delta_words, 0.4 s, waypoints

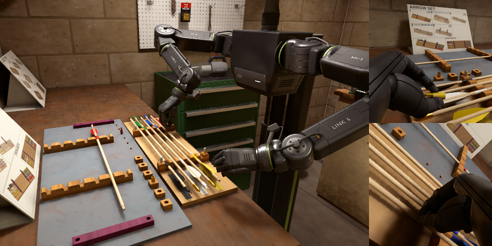R -59 385 957, 0 100 0, -90 0 -43, 0, tips 13 37 104, 20 45 105, 5 42 106, -8 34 51, -18 34 46. L 92 353 616, -48 63 60, 87 29 39, 1, tips 13 -28 104, 14 -47 106, 6 -36 57, -8 -35 52, -17 -33 47. Base. Camera 445, 0 36 93, 100 -1 0

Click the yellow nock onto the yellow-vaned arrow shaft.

R near 1 tipaway 0 open 1t500504499i500499499m500498499r500500500l500500500 L right 32 down 39 near 29 tipaway 11 ccw 1 tipleft 3 close 1t500496499i501504499m500500500r500501500l500500500 B500500500
